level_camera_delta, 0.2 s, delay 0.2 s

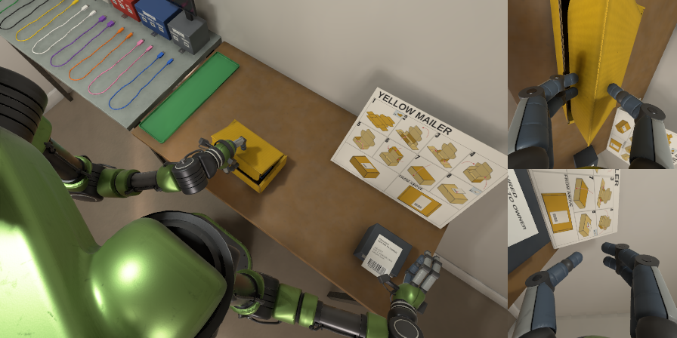R 453 812 62, 59 0 81, 0 -100 0, 28, tips 0 -23 145, 12 21 146, -12 23 146. L -65 836 387, 30 88 37, 56 -48 68, 41, tips 0 30 145, 12 -28 146, -12 -28 147. Base. Camera 1757, -1 93 38, 100 2 0

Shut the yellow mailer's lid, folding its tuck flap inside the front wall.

R500500500500500500501t500499500i500501500m500500500 L499508499505501496485t500496499i500503500m500504499 B500500500
